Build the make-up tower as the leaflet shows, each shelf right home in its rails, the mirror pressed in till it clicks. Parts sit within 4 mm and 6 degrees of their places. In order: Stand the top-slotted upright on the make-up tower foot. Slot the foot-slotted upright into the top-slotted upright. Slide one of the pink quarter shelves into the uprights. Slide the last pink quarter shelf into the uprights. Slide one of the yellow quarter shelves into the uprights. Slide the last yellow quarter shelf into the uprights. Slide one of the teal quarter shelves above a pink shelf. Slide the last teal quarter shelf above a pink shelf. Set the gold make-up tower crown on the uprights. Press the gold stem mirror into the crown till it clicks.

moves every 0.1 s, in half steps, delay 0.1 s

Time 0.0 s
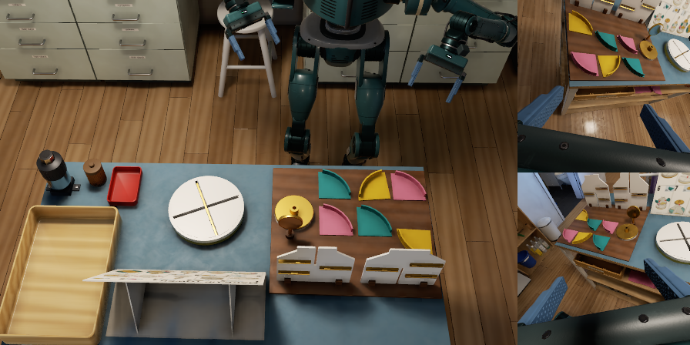C556 R500807563545556430415503448110e440797664 L623827538460568438409478535110e697831608

hold
R500496500 L500496500
R500482500e500484500 L500484500e500484500
R500466500e500466500 L500468500e500466500
R500456500e499458499 L500454500e500456497
R500450500e499460496 L500450500e500454494
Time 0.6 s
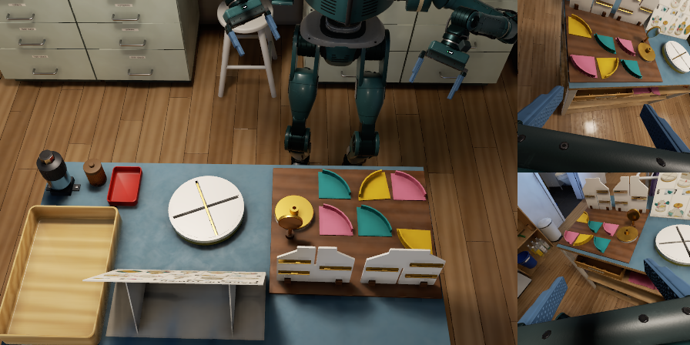C556 R500800563545556430415503448110e440791664 L623820538460568438409478535110e697824607

R500456500e500462497 L500456500e500458497
R500462500e500462500 L500462500e500460500
R500460500e500462500 L500460500e500460500
R500462500e500460500 L500462500e500462500
R500466500e501462501 L500464500e499464501
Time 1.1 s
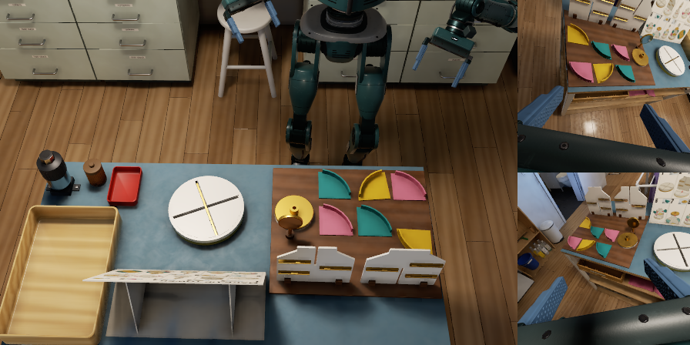C556 R500788563545556430415503448110e439780663 L623809538460568438409478535110e697813607

R500468500e501460504 L500468500e498466504
R500476500e503462506 L500478500e498472507
L500492500
hold
hold
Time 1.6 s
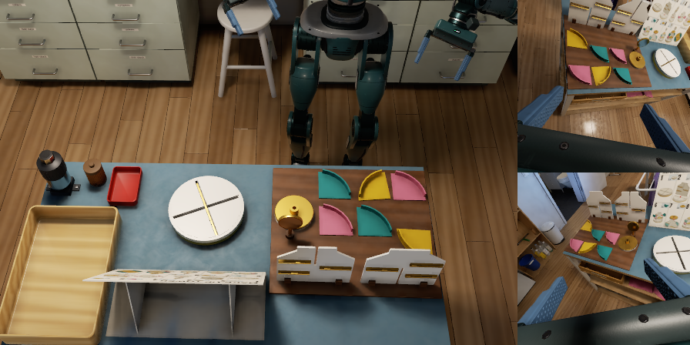C556 R500783563545556430415503448110e440773664 L623804538460568438409478535110e697807608

hold
hold
B501499499
B506496495
B514491487
B523485479
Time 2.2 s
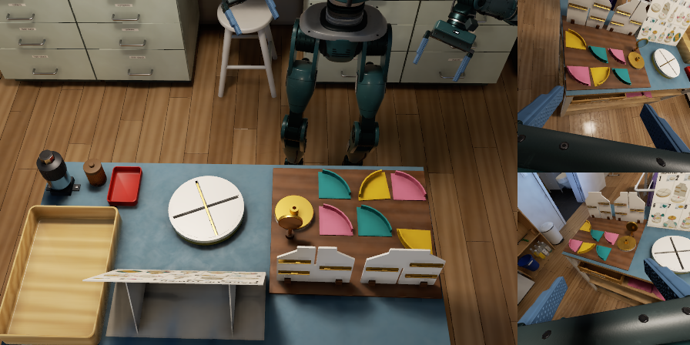C556 R498783563544556430414503449110e439773664 L621804536459568438409478536110e696807606

B531480472
B538475465
B544470459
B548467455
B551465453
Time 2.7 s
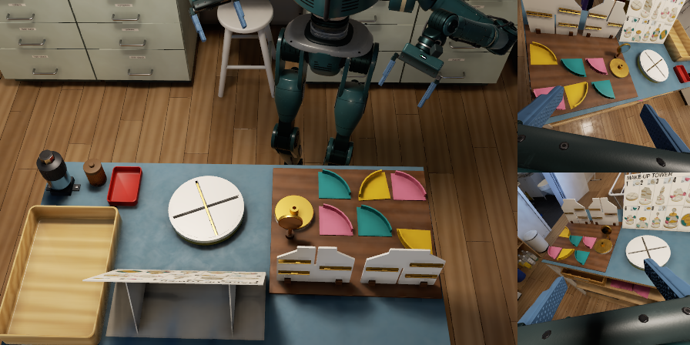C556 R468783554533556424408503462110e424773663 L585804509451568445416478549110e669807567

B553463451
B555462448
B553463449
B551465452
B548467456
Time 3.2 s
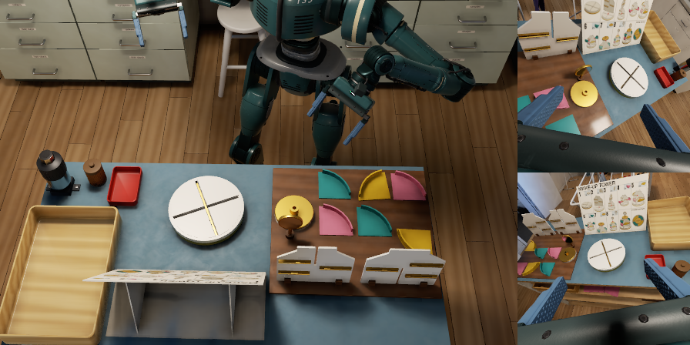C556 R430783549519556420402503479110e409773664 L538804485442568455425478563110e635807531

B543470460
B538474464
B531480471
B523485478
B515490486
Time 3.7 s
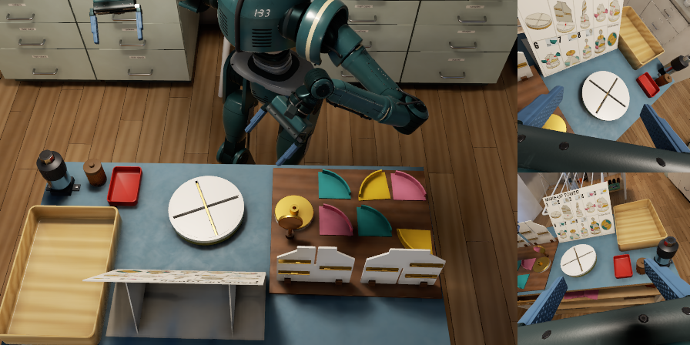C556 R401783550508556418400503492110e394773668 L499804472437568463435478573110e599807502

B507496494
hold
hold
hold
hold
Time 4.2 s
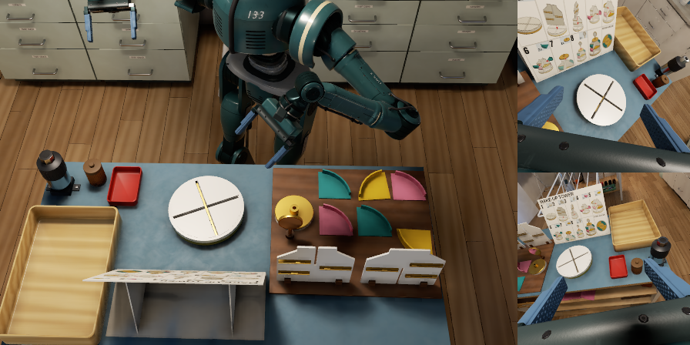C556 R398783551507556418400503494110e392773668 L494804471436568464436478574110e592807498

L512502475504504493460
L528504451510508487460
L534508443512514480460
L535508441513520476460
L534506443513524476460
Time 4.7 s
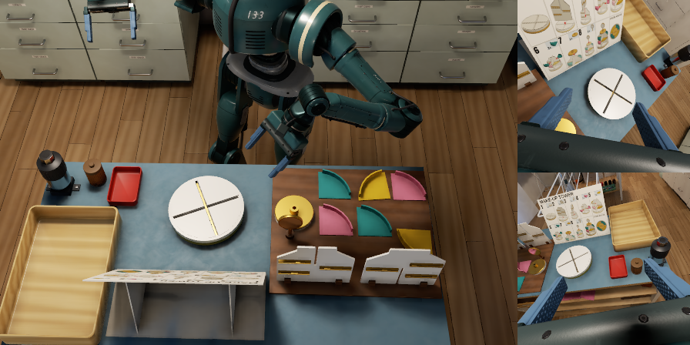C556 R398783551507556418400503494110e392773668 L501805459443579477441480578077e592802494

L534508443512526478466
L534508443512526478500
L534508443510526479500
L537506434505530485500e467480471
L541506422497532489500e478468477
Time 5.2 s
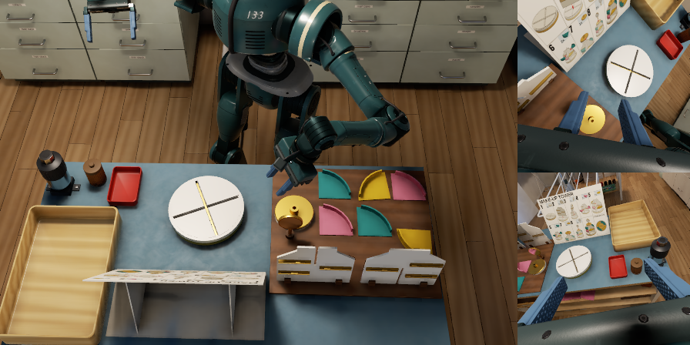C556 R398783551507556418400503494110e392773668 L511807442456590500460481590043e581799485

L549506412490532496500e481470480
L550512411484532498500
L555526422483532500500
L562542435483532500500
L565558449484528501500
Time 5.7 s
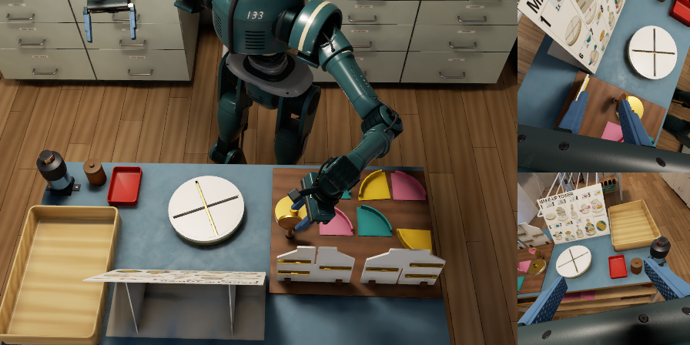C556 R398783551507556418400503494110e392773668 L526813421458591503490492599043e577794482

L563568462486524500500
L550558474489516500500
L534542484494508500500
L516522490
hold
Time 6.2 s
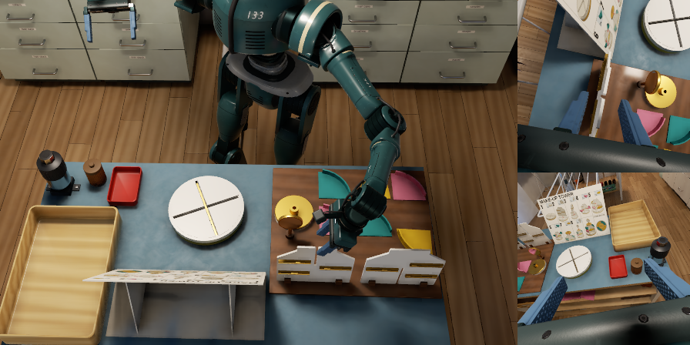C556 R398783551507556418400503494110e392773668 L537826414458591502503500600043e579796483

L500500500
hold
hold
hold
L500518503500498500482
L497538506
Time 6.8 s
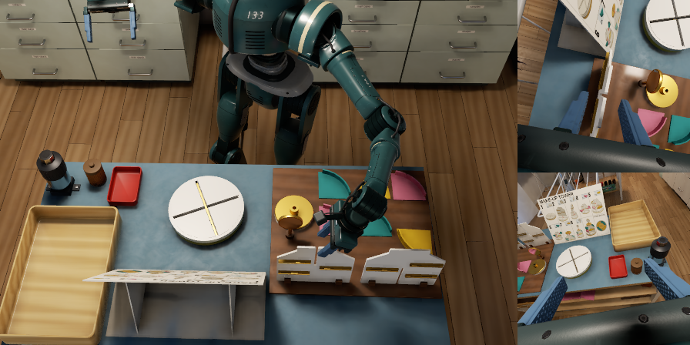C556 R398783551507556418400503494110e392773668 L537826414458591501503500600043e579796483

L490548504
L484548501
L482544501
L482538501
L486528500
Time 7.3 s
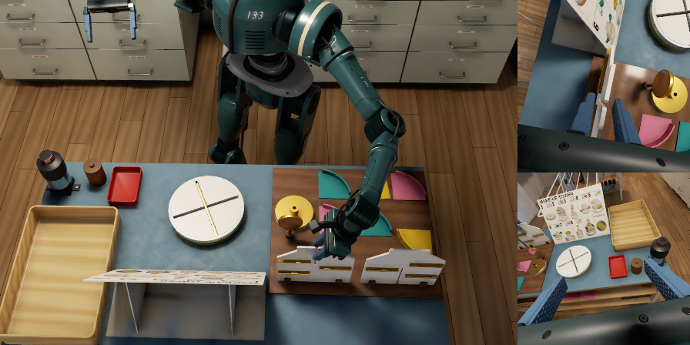C556 R398783551507556418400503494110e392773668 L534839415458591501502500600025e579801485

L492522500
L496512501
L499504501
hold
L500500500500498500474
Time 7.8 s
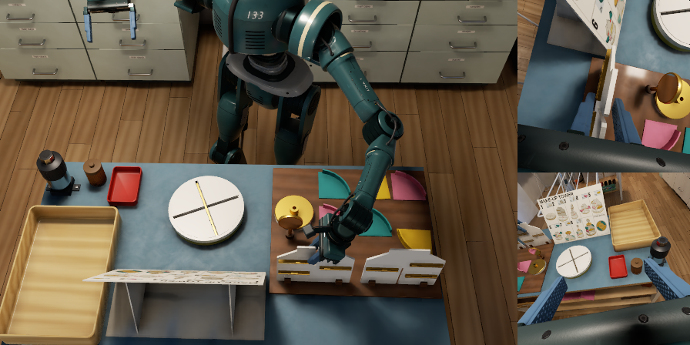C556 R398783551507556418400503494110e392773668 L532843415458591501502500600025e579802485

hold
hold
hold
hold
hold
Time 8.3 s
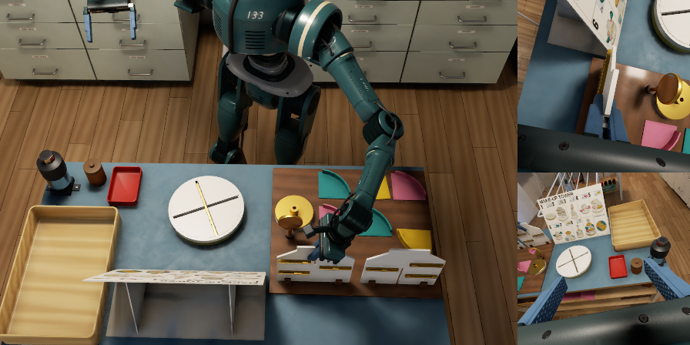C556 R398783551507556418400503494110e392773668 L532843415458591501502500600005e579802485

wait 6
L503476500
L500452500
L487442507
L473444515
L449448524500496500500
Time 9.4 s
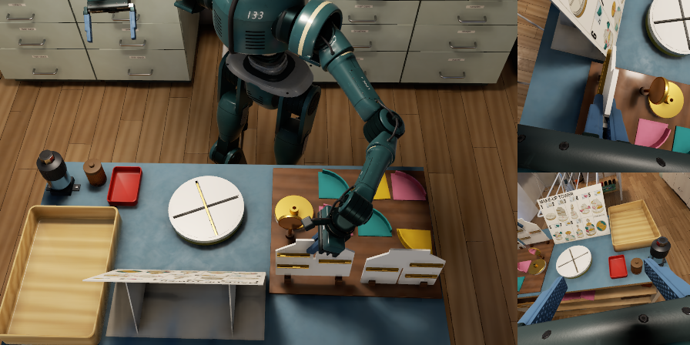C556 R398783551507556418400503494110e392773668 L530833416458591501501500600005e579800484

L424454534500492500500
L411460538500488500500
L409464538500488500500
L406468538500488500500
L406472538499486501500
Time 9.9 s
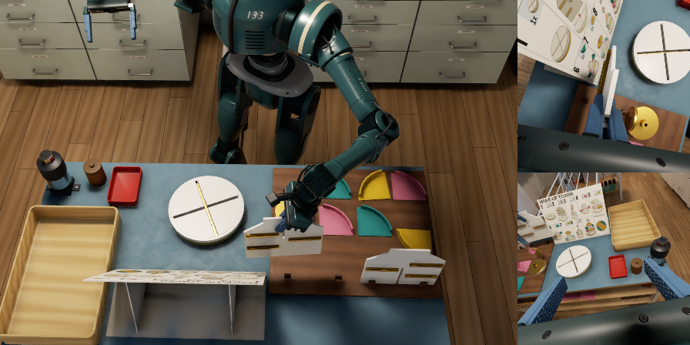C556 R398783551507556418400503494110e392773668 L509822425459591497492500600005e575799482

L407478539500486503500
L407484542501486501500e447514485
L410492548500486500500e447518488
L415502556500488500500
L426514565500488500500
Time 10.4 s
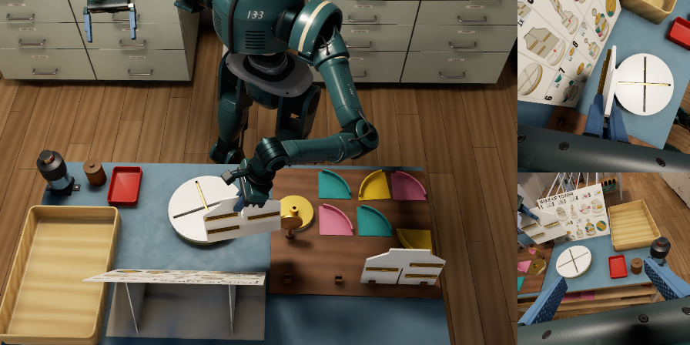C556 R398783551507556418400503494110e392773668 L483818438459591491479500598005e562802478

L432520571500486503500
L436524578500486503500
L439524581500488500500
L443526579500490500500
L446524577501490501500
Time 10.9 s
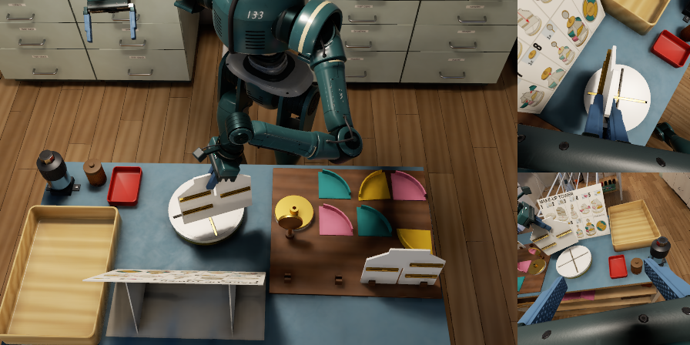C556 R398783551507556418400503494110e392773668 L463825460460591485466501594005e550810478

L458520563
L471512545
L487506524
L496502507
L500500500
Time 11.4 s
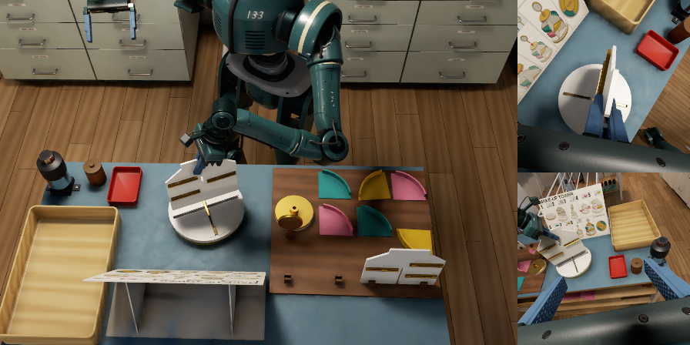C556 R398783551507556418400503494110e392773668 L456828471460590484463500593005e544813479

hold
L501502499
L499518496500498500500
L497534494
L497536494
L499530496
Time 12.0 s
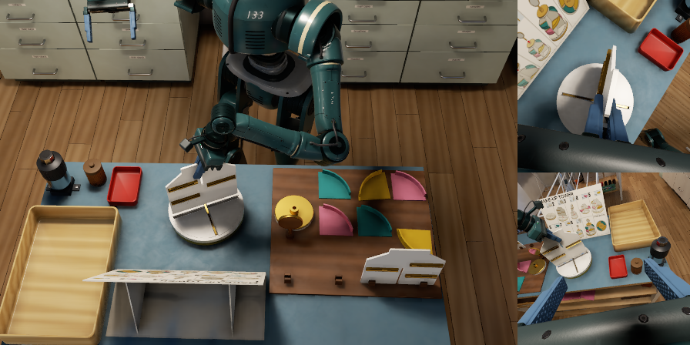C556 R398783551507556418400503494110e392773668 L455834469461591484463500593005e545815480

L500524500
L500520500
L500522500
L500522500
L501514501
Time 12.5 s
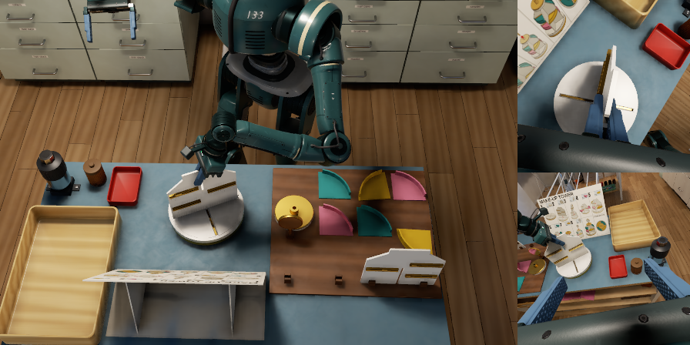C556 R398783551507556418400503494110e392773668 L455840469461591484463500593005e547817481

hold
hold
hold
L500506500503500500517
hold
L500502500
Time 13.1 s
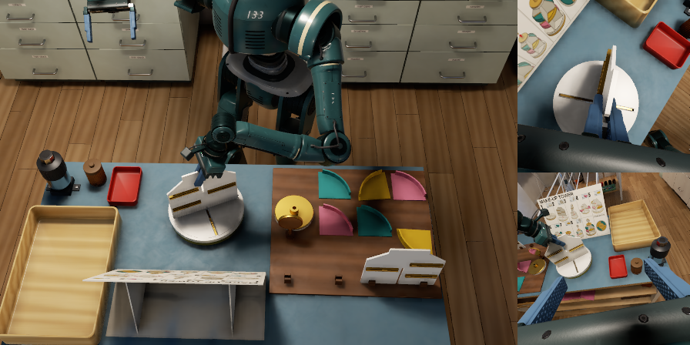C556 R398783551507556418400503494110e392773668 L455841469461591485463499593014e546818482

L500500500499500501500
hold
hold
L500474500
L501448499
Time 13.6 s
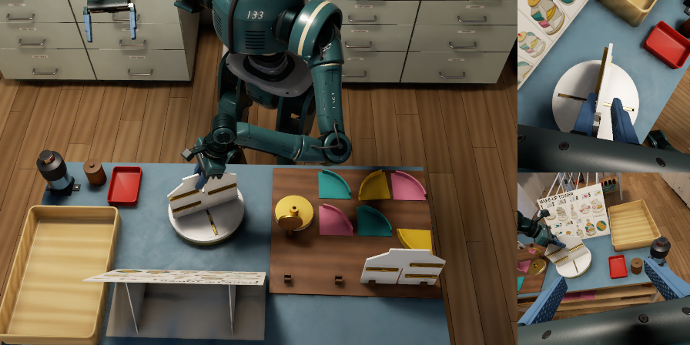C556 R398783551507556418400503494110e392773668 L455841469461591485463500593022e546817481

L501430499501498499500e479476487
L504420496501494499500e475472485
L516414485506486497500e483458480
L526414472511478497522e501436475
L536432460514472497500e519430476
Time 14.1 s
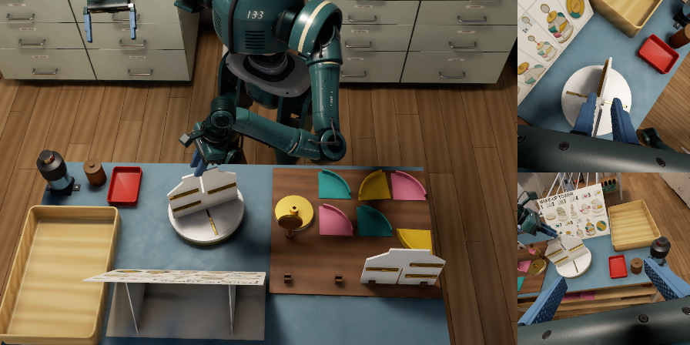C556 R398783551507556418400503494110e392773668 L458819467463591485456497590022e543806476

L543458453516468496500e529442484
L545480451514466495500e533456491
L546490450513466496500e533470496
L546498453513466496500e527482499
L548504454513464496500
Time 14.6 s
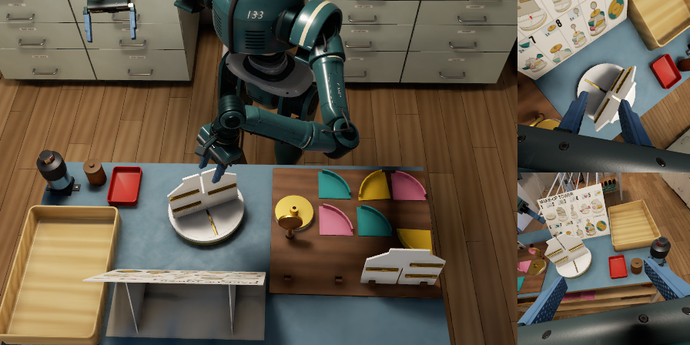C556 R398783551507556417400503494110e392773668 L468811455469594487433488573044e550795474

L549508453511464495500
L550510454510466496500
L550512457510466496500
L552514459509464495500e527480502
L553514460509464495500
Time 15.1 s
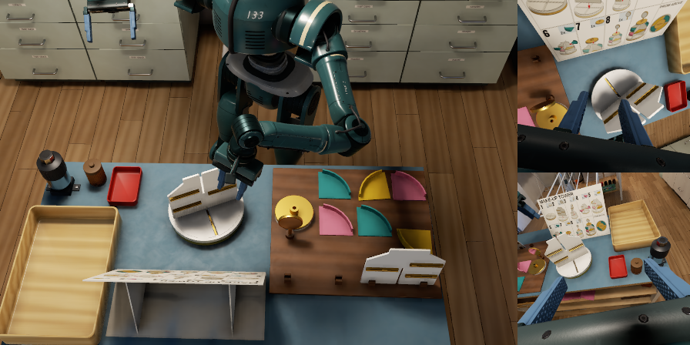C556 R398783551507556418400503494110e392773668 L484813442478597489410485541044e558792474

L556512463509466495500
L556514466509466495500
L559512466506464494500
L560512467506464494500
L559512472506464494500
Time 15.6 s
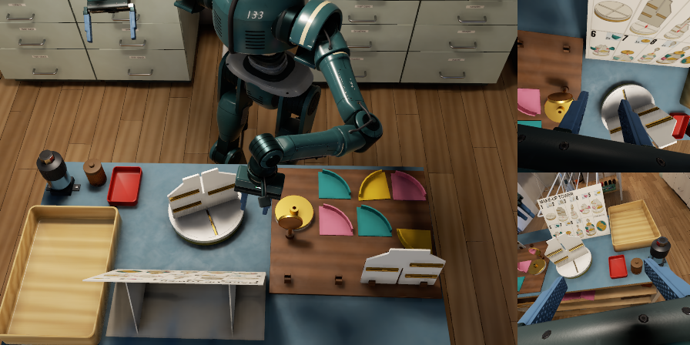C556 R398783551507556418400503494110e392773668 L500817432487599490401487508044e565791476

L560512473506464494500
L560510473506466494500
L563510476504464493500
L564510477503464492500
L564510480502464493500
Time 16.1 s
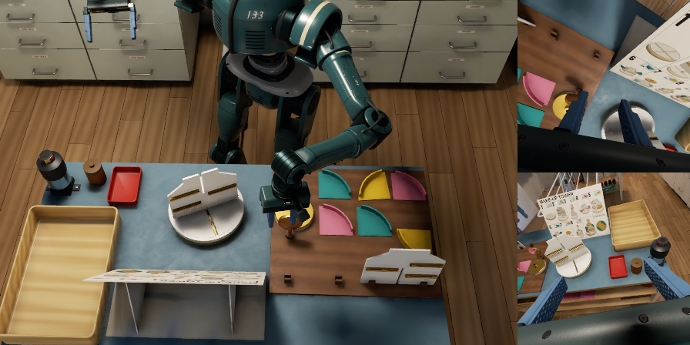C556 R398783551507556418400503494110e392773668 L517820425495600493404493473044e570790478

L564508480503464494500
L565508482502464493500
L564506483502464493500
L565506484500464494500
L567506486499464493500
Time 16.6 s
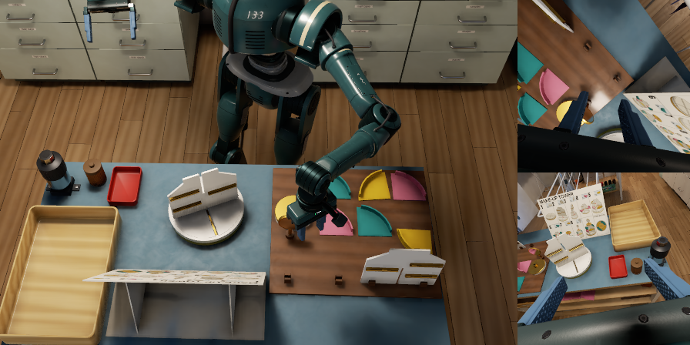C556 R398783551507556418400503494110e392773668 L535822420504600495419500441044e576789480

L565506487499466493500
L565506490499464493500
L565504490499464493500
L565504490499466493500
L567504492497466491500
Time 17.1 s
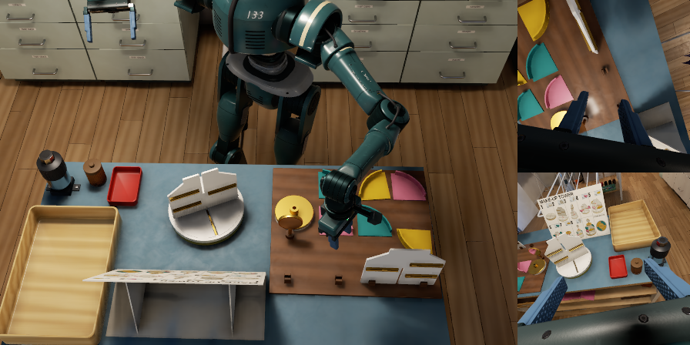C556 R398783551507556418400503494110e392773668 L553823417512599496444503417044e581788483

L565504493497466491500
L565504493496466493500
L567502494495466491500
L568502496495466491500
L575502495495466491500
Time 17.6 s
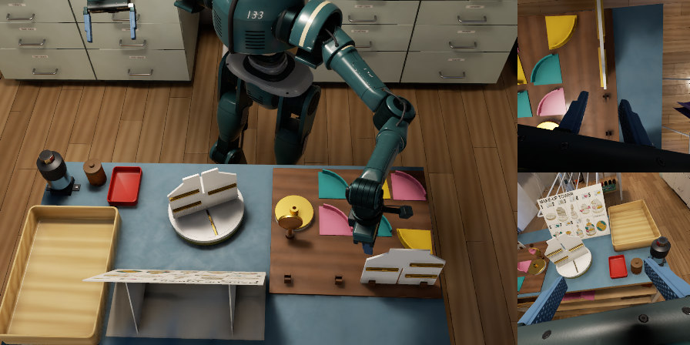C556 R398783551507556418400503494110e392773668 L572824415520598498474503403044e584787485

L588502496495470491500
L593502496494476494500
L584502498496484496500
L562500499499492499500
L535500499
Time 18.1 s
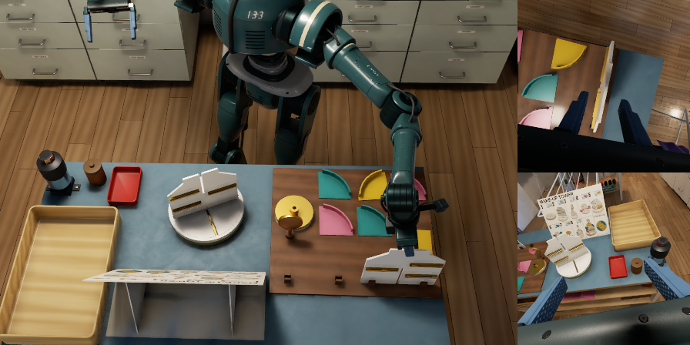C556 R398783551507556418400503494110e392773668 L593825414525597499497500400044e588786487

L510500499499500499500
hold
hold
L504522499500500500482
L509546497
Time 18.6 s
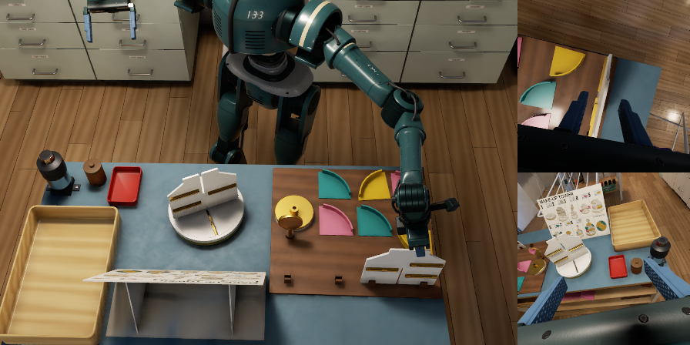C556 R398783551507556418400503494110e392773668 L598826414526597499498500400043e589786488

L511554497
L511554497
L511546497
L510538499500500503500
L508532500
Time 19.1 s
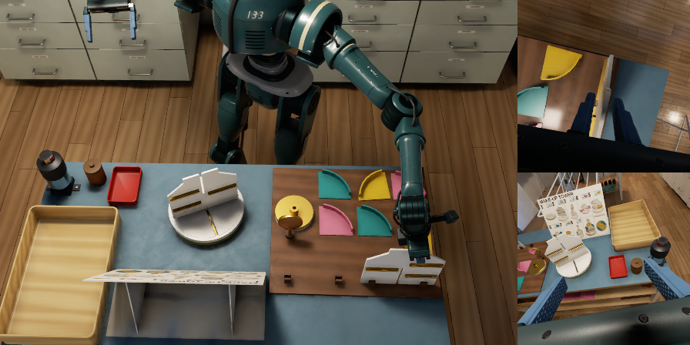C556 R398783551507556418400503494110e392773668 L601839413526597499498500400026e589789488

L506522500500500500500
L503512500
hold
hold
L500500500500500500474
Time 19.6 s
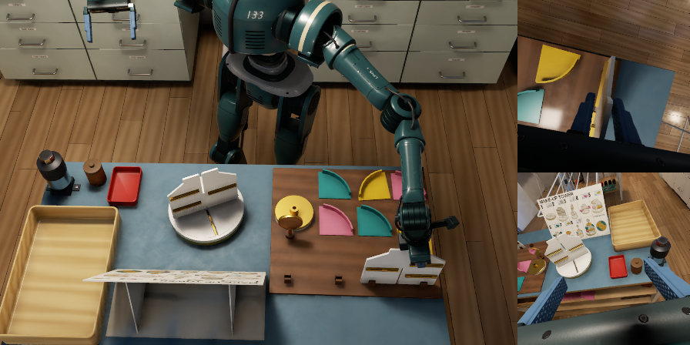C556 R398783551507556418400503494110e392773668 L602844413525597499498500400026e588790488

hold
hold
hold
hold
hold
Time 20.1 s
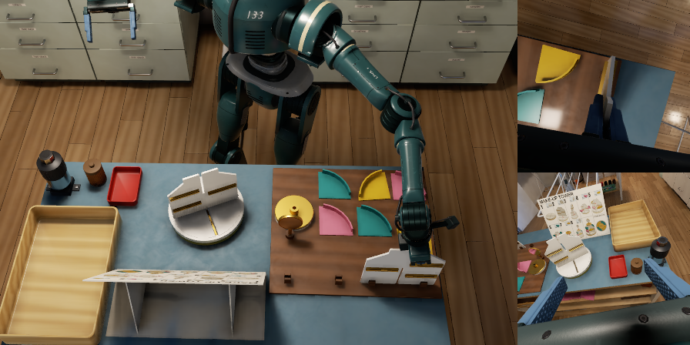C556 R398783551507556418400503494110e392773668 L602844413525597499498500400004e588790488

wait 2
L500474500
L499446499
L492422500500504500500
L482412498500510500500
L466416499500522500500
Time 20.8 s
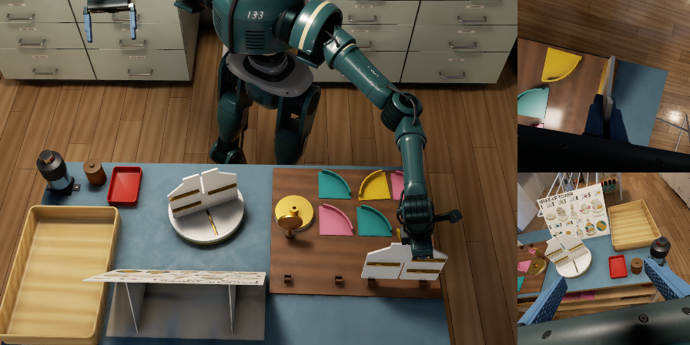C556 R398783551507556418400503494110e392773668 L601833413525597499497500400004e589787488

L449424499500532500500
L449438499499536499500
L452454499500538500500
L455466502501538501500
L456472503501538501500
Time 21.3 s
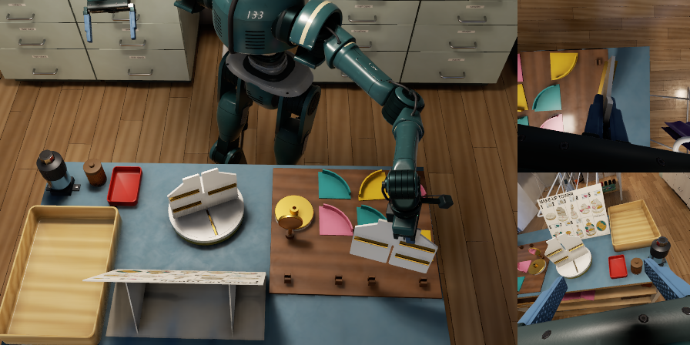C556 R398783551507556418400503494110e392773668 L588814413524597491464500407004e589783488

L459474503499538501500
L457474505499538501500
L456478506500538500500
L453478506500538500500
L455480508500538500500
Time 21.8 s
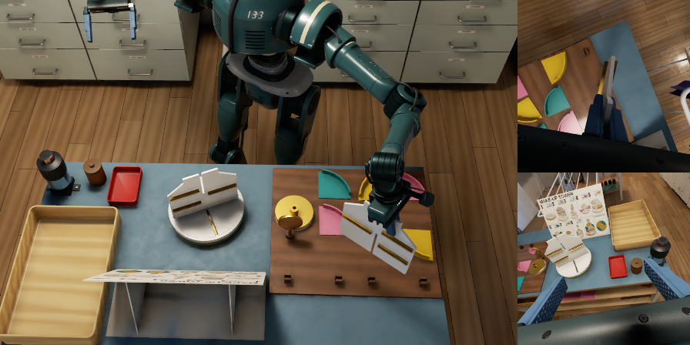C556 R398783551507556418400503494110e392773668 L576807414519597482433500426004e590782489

L455480510500538500500
L455480510501538501500
L455482510501536501500
L453484512500536500500
L453484515500538500500
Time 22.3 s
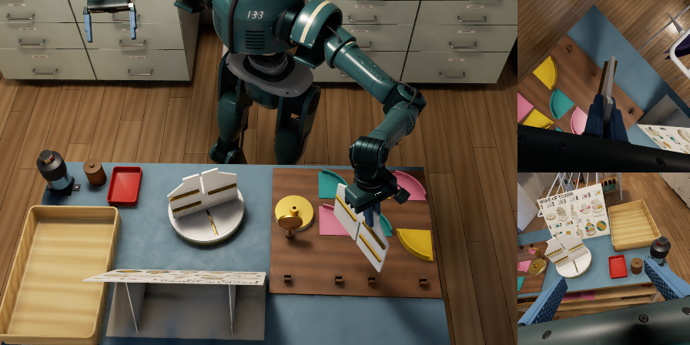C556 R398783551507556418400503494110e392773668 L563802417511597477411500454004e589782488

L453484515500538500500
L454486516500538500500
L453488517500538500500
L454486519500538500500
L454486519501538501500
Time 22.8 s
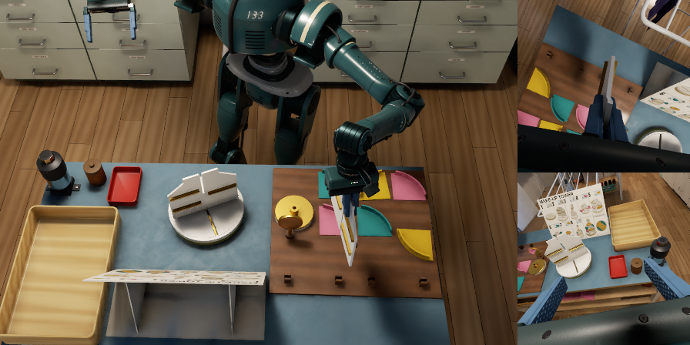C556 R398783551507556418400503494110e392773668 L551798421504596474401500486004e588782487

L456488520501536501500
L456490523500538500500
L456492523500538500500e497496497
L454490524500538500500e496492496
L456490526500538500500e492496494
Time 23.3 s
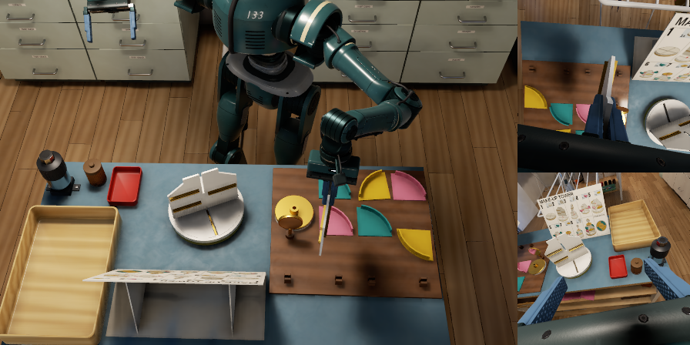C556 R398783551507556418400503494110e392773668 L537795427493596475404500527004e586781486

L457492527500538500500
L458492529501538501500
L458492529503538500500
L460492530500538500500
L460494530500538500500
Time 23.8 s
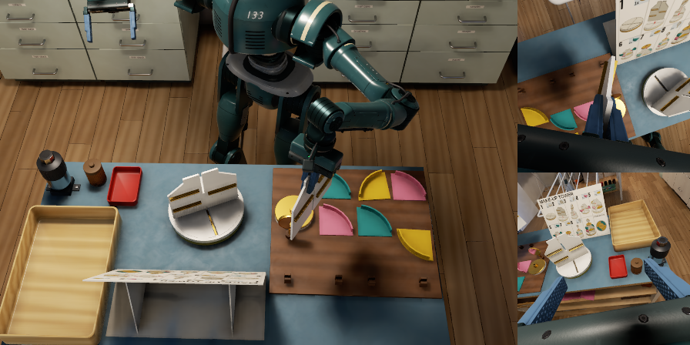C556 R398783551507556418400503494110e392773668 L525792435484597479420500560004e583781484

L461494532500538500500e490494493
L461494535500538500500e493488493
L461496535500538500500e490492493
L463496533500536500500
L464494535500536500500
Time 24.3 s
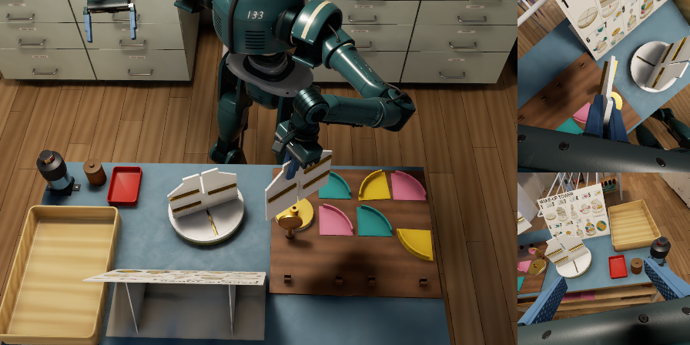C556 R398783551507556418400503494110e392773668 L514791444478596486447500585004e580780482

Re500500500 L464494537501538499500e487490493
L465496539501538499500e489488494
L467496537501538501500e489494494
L467498537501538501500
L467498537500538500500e480490491
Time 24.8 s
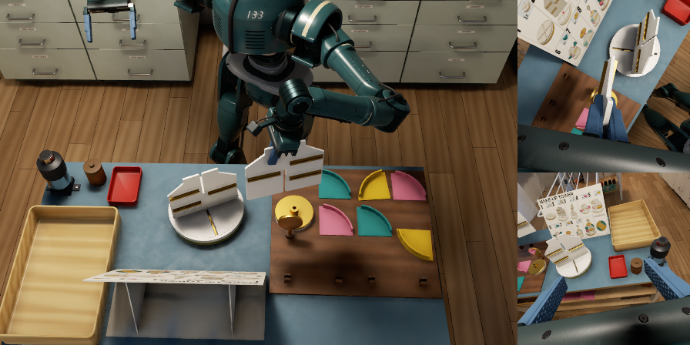C556 R398783551507556418400503494110e392773668 L506790453474596494477500597004e577778480

L468498539500538500500e486486494
L468496542500538500500
L469496540500538500500
L468496539501538499500e478486491
L468498539501538499500e478486491
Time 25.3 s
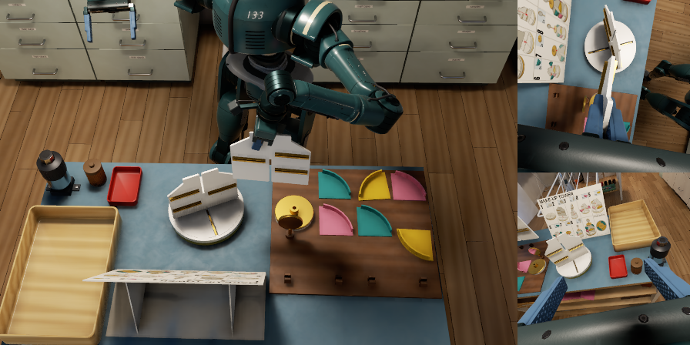C556 R398783551507556418400503494110e392774668 L496789465474596504518500598004e571775478

L469498540500538500500e475490491
L469500540500538500500
L469498538500538500500e469486491
L468496536500538500500e470482492
L468496536500536500500
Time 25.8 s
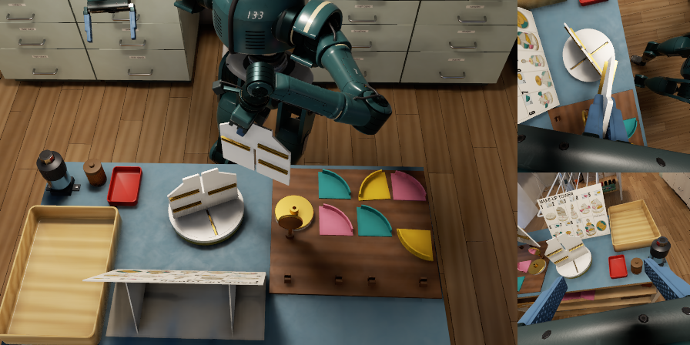C556 R398783551507556418400503494110e392773668 L488789475477597513549500587004e565773475

L465496536500536500500e462484492
L461494532500538500500e458476493
L458494529500538500500e449478493
L451492522501538499500e445478495
L442490511500538500500e435470499
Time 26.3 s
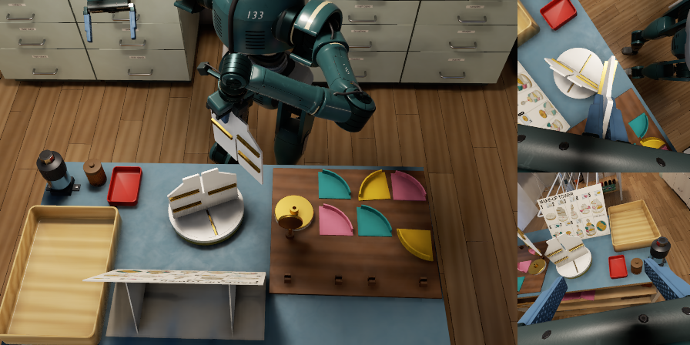C556 R398783551507556418400503494110e392773668 L476788485484597521579500561004e550766473

L428486494500534500500e424460504
L420482477500530500500e415460509
L430482470500520500500e428462514
L450486471499508501500e452472513
L475492480499502501500e474486508
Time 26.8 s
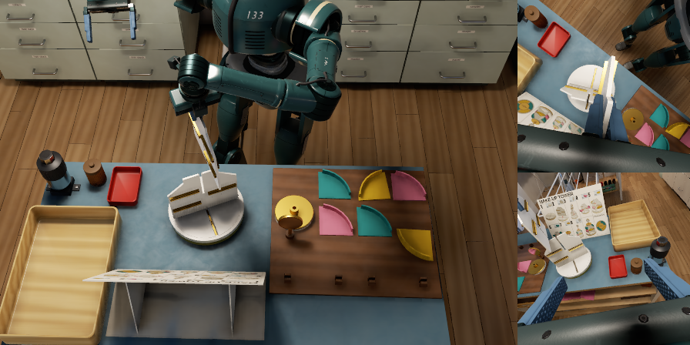C556 R398783551507556418400503494110e392773668 L457784481491596525593499538004e530757476

hold
hold
L500498500
L500502500
L502516493
